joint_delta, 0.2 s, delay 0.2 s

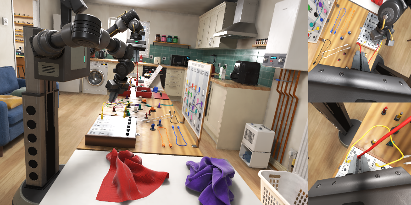R joints 106 38 -112 116 -59 31 31, 403 -180 945, -36 31 -88, 64 76 0, 9. L joints 130 9 -103 99 -50 26 -56, 495 -54 1157, 14 -40 -91, -94 -34 0, 2. Torso joints 704. Base. Camera 716 -1257 1215, -8 97 -23, 99 10 10

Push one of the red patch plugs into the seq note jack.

R472496491490508475485491 L479501494518507469504498
